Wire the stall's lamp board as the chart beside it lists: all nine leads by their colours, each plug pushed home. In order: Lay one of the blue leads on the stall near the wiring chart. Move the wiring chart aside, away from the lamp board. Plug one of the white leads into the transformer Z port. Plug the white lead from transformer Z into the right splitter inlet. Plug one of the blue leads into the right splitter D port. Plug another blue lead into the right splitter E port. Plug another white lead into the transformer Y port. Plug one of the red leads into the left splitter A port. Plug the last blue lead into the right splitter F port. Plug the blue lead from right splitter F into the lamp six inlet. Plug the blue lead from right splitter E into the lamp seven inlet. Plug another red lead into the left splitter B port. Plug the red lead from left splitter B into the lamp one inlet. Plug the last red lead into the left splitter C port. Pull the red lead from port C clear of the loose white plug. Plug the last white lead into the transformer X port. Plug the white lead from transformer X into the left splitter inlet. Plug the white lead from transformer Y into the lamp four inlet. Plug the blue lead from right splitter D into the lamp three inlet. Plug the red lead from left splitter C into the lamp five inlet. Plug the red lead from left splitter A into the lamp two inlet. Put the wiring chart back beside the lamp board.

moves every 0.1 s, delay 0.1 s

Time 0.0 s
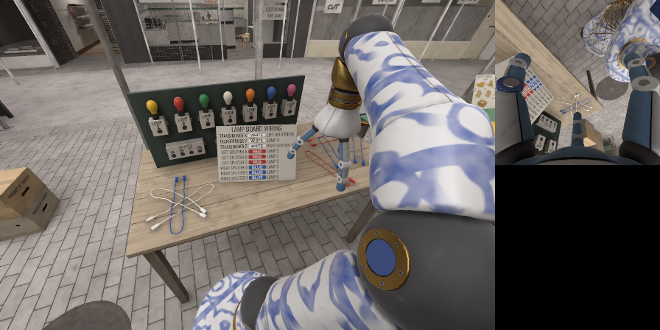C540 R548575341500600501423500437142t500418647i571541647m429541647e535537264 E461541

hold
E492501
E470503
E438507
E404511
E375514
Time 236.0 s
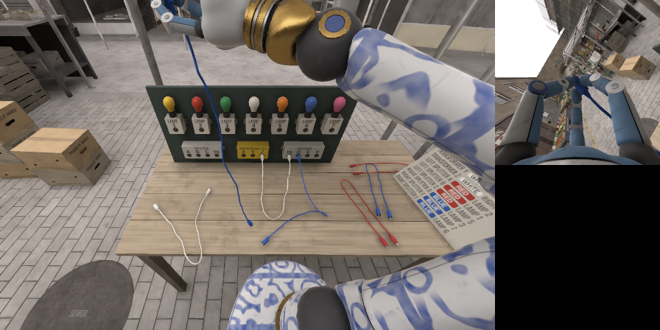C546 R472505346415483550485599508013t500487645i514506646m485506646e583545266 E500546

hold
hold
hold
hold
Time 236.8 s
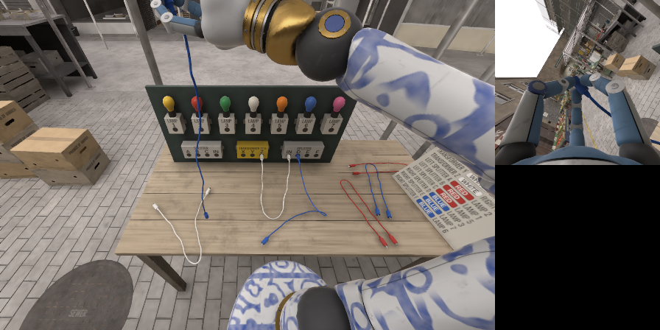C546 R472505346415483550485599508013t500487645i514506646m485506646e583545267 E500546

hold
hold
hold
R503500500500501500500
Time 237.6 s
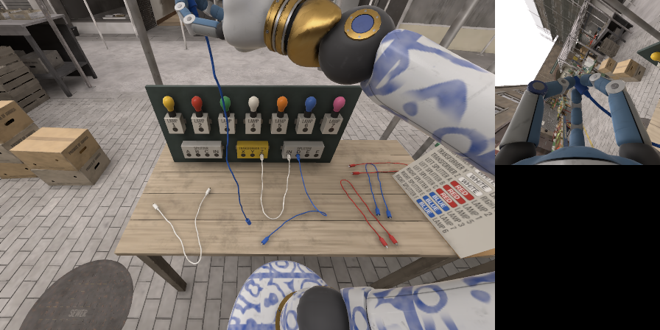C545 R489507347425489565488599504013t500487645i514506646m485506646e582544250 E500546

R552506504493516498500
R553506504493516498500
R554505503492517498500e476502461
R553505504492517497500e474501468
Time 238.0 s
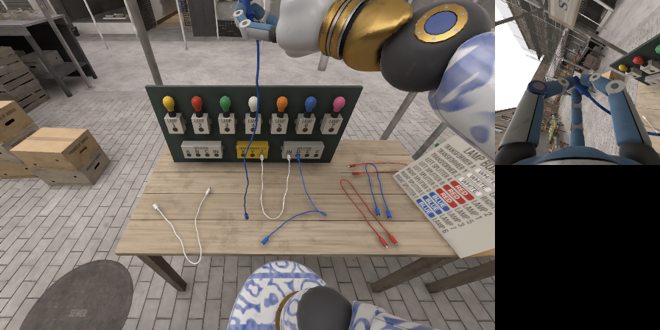C546 R509509348439496579490599497013t500487645i514506646m485506646e574545230 E500546

R552506504493516497500e472500473
R553506504493516498500e472499479
R553505503493517498500e471497484
R553505503492517498500e466494489
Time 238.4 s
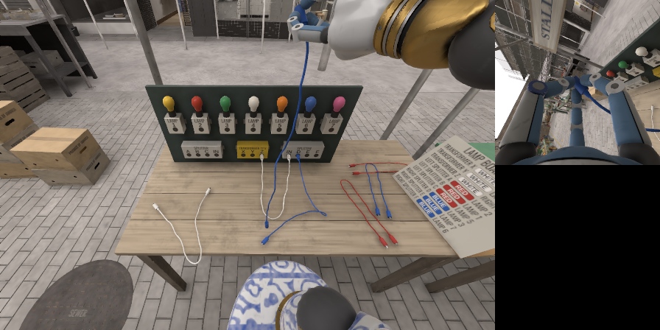C546 R531512350459506591491599489013t500487645i514506646m485506646e563545221 E500546

R553505504492517498500e466493495
R553505504493517498500
R553505504493517498500
R553505504493517497500e472489510
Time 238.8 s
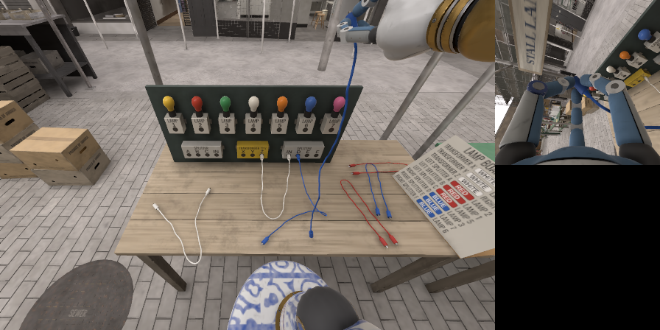C546 R554515351481516597490598481013t500487645i514506646m485506646e552542220 E500546

R553505505493517497500e474488515
R553506505493517498500
R554506504493517498500
R553506504493516498500
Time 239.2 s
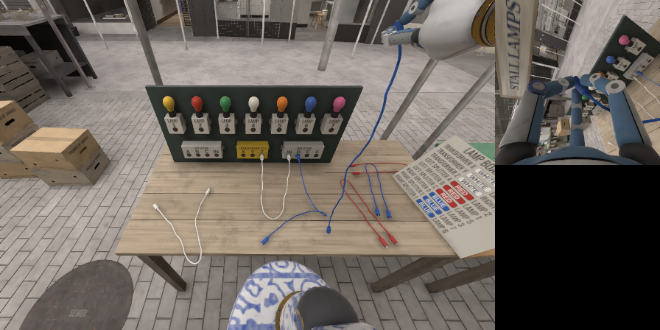C546 R576518352504527596488596474013t500487645i514506646m485506646e543538227 E500546

R553505505493517498500
R553506505493517498500
R553506505493517497500
R553506505493517497500
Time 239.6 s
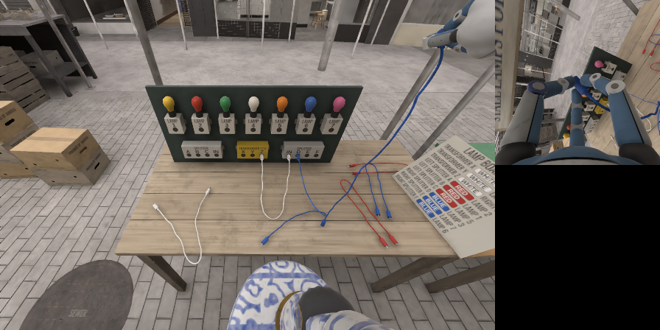C546 R599520353527536590484593468013t500487645i514506646m485506646e540534239 E500546

R554506505493517498500
R550505505494516498500
R532503504496510498500
R513501502
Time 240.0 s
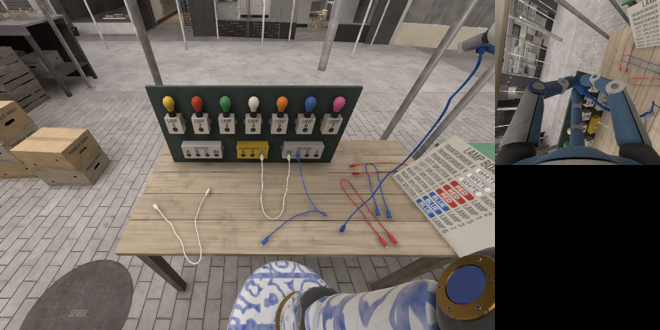C546 R618523355545543579479591463013t500487645i514506646m485506646e541532252 E500546

hold
R499500500500501499500
hold
hold
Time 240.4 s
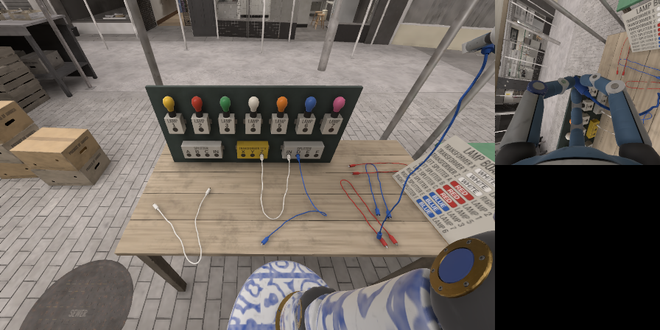C546 R618523355546542578479591463013t500487645i514506646m485506646e541532252 E500546

R500499500
hold
Rt500501500i495499498m505499498
R499501500i494498498m506499498
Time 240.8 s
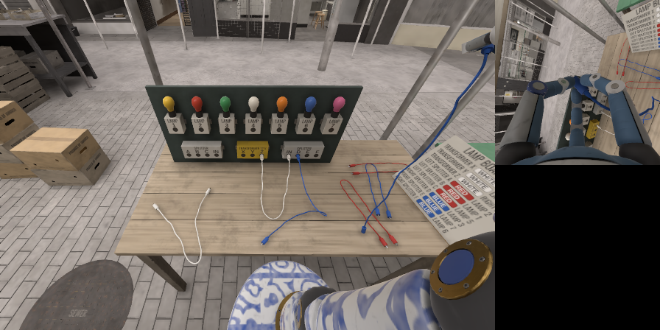C546 R618523355546542578479591463013t500487645i514506646m485506646e541532252 E500546

R499504501
R499505501
R498506501m506498497
R498506501
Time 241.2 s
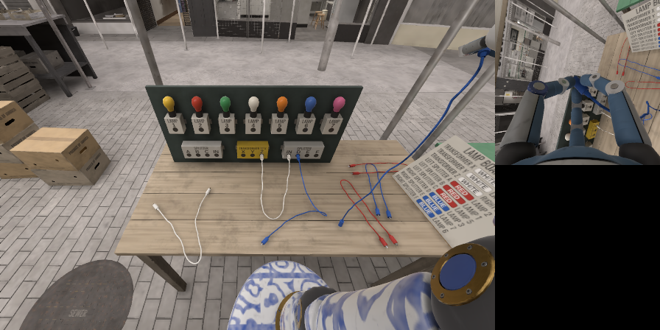C546 R618525355546542578479591464013t500488645i513506646m485507646e540532251 E500546

R498505501
R498506501
R498506501500500501500
R499506501
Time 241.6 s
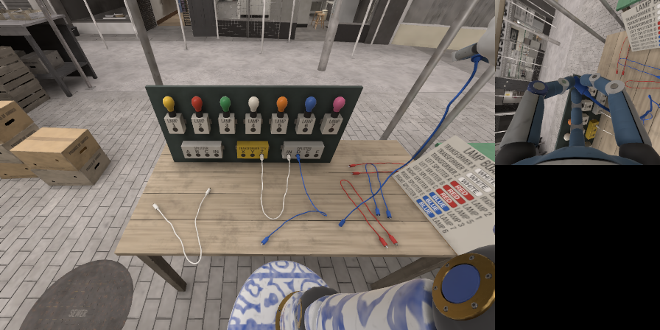C546 R617527356546542578479591464013t500488645i514506646m486506646e540532250 E500546

R499506501
R498506501m505499498
R497506501
R491514505
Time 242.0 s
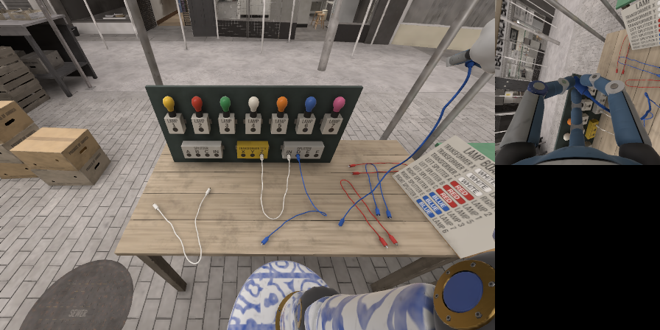C546 R616530356545542578479591464013t500488645i514506646m486506646e539532249 E500546

R484524509
R479531512e486501496
R477532512e483501500
R478532512e483501502
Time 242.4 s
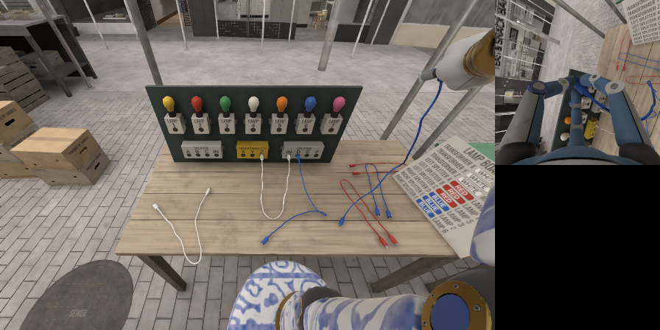C546 R607543361546542579479591464013t500488645i514506646m486506646e535532247 E500546

R478532513i493498497e483501503
R477536514e482500506
R475541514e480501508
R474543514e480501510
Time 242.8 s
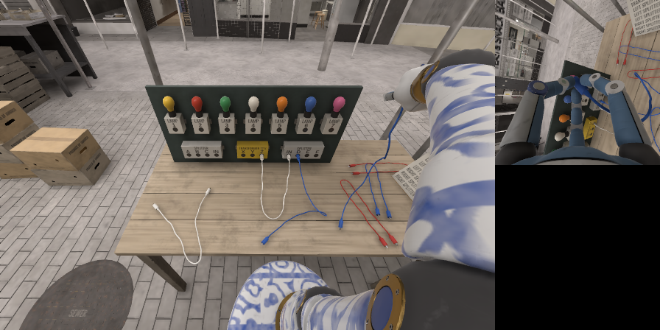C546 R599556366546542579479591464012t500488645i513506646m485506646e527533249 E500546

R474543514t500501499e482502512
R474543515e484502513
R475542514
R482529509t500501500m506500498
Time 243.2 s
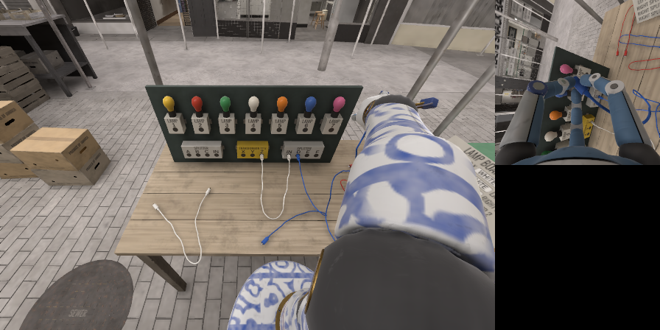C546 R587576373546542578479591464012t500488645i513506646m485506646e520533254 E500546

R492512504
hold
R500500500
hold
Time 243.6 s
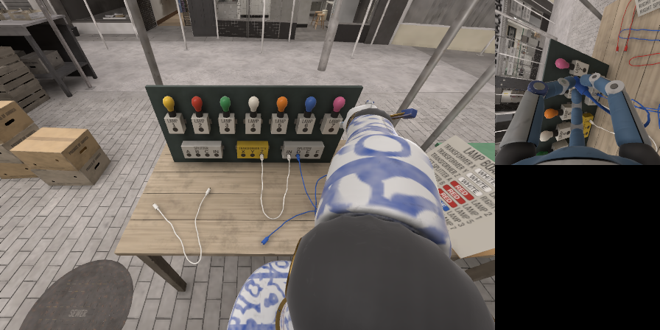C546 R586578374546542578479591464012t500488645i513506646m486507646e519534256 E500546

hold
R500499500498498497500
R500499500494495491500
R500500500494494490500m505499498
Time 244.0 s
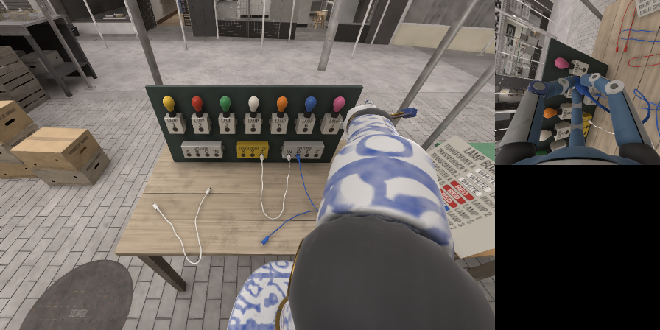C546 R586577374545542578485590460012t500488645i513506646m486507646e519534255 E500546

R500500500497497494500e498500501
hold
hold
hold
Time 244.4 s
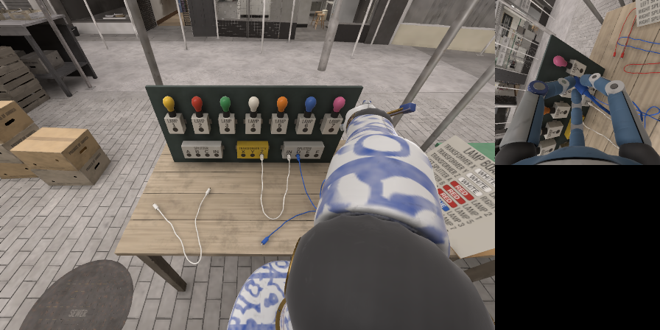C546 R586578374546542578491590457012t500488645i513506646m485506646e519534256 E500546

hold
hold
hold
hold
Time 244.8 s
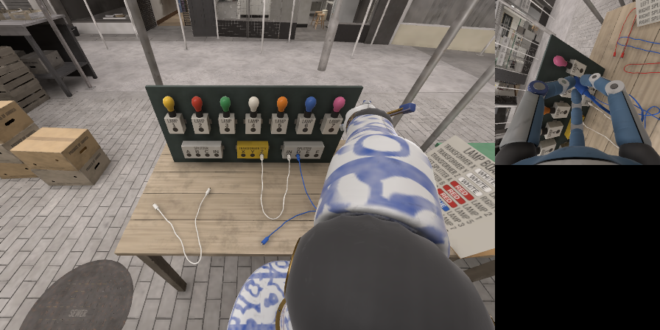C546 R586578374546542578491590457012t500488645i513506646m485506646e518534256 E500546

hold
hold
hold
hold
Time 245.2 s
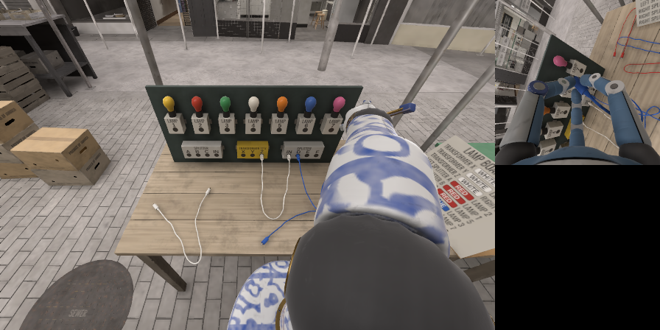C546 R586578374546542578491590457012t500488645i513506646m485506646e518534256 E500546

hold
hold
R500500501
R501502503500499500500
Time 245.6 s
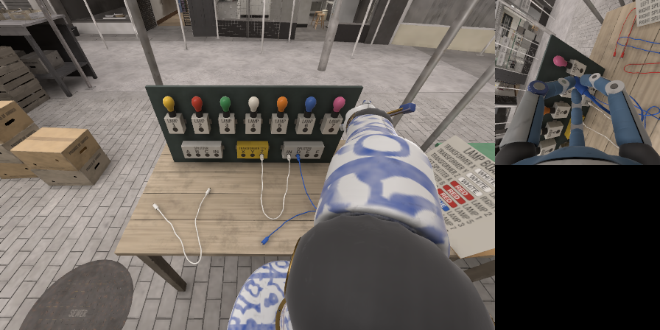C546 R586578374546542578491590457012t500488645i513506646m485506646e518534256 E500546

R501505507499497500500
R502509512498496499500
R501514518498494499500
R501519523498493499500m505500499
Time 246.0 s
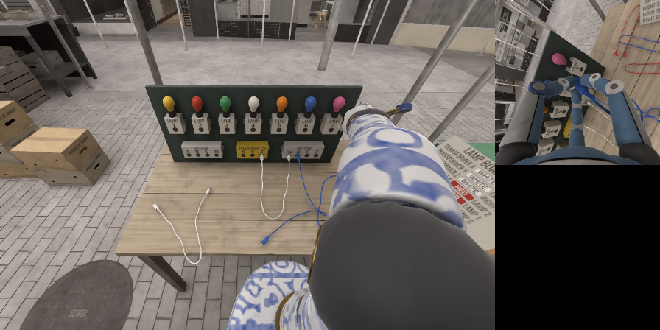C546 R586581379542544580495589454012t500488645i513506646m485506646e525532259 E500546

R501524527498491499500
R501525528497491499500
R499521523498493499500m506499498
R499515516499495499500
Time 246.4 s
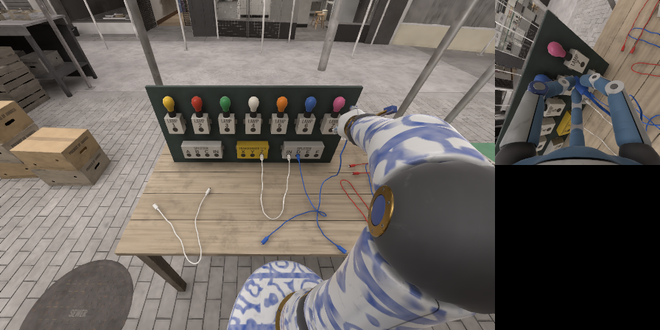C546 R587591389533546582501587451012t500488645i513506646m485507647e539532267 E500546

R498520520498494499500
R498534532496492498500e542509531
R496549541495490497500
R495556540495491496500e554523544
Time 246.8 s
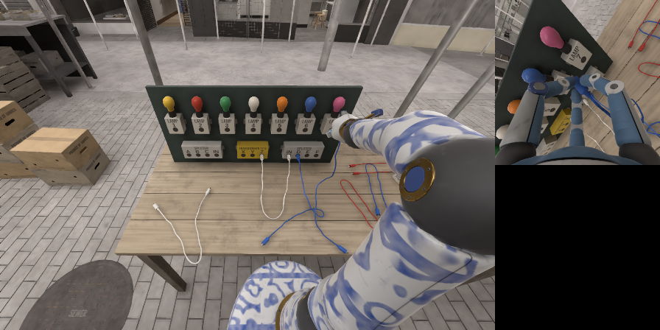C546 R586604401526550583509584447012t500488645i513506646m485507647e554535279 E500546

R493558535495492496500e553530543
R493557529495494497500e553535539
R494555522496496497500e553540533
R494552516496498497500e551545527
